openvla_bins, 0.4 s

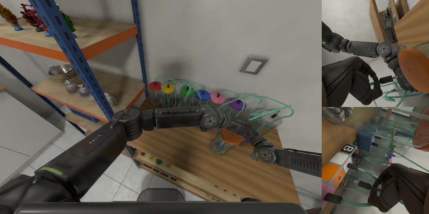R 488 115 640, 51 -29 81, -78 -55 29, 0, tips 15 30 91, 16 44 92, 6 38 52, -8 37 47, -18 36 43. L 358 82 475, 74 -8 67, -60 -54 59, 0, tips 15 -31 91, 16 -44 93, 6 -38 53, -9 -36 47, -18 -35 43. Base. Head 0 49. Camera 672, 0 -66 -75

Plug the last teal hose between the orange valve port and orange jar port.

129 140 144 117 131 126 1 128 128 128 128 128 128 128 128 128 128 128 128 128 128 128 129 140 141 113 138 120 0 128 128 128 128 128 128 128 128 128 128 128 128 128 128 128 128 128 128 128 128
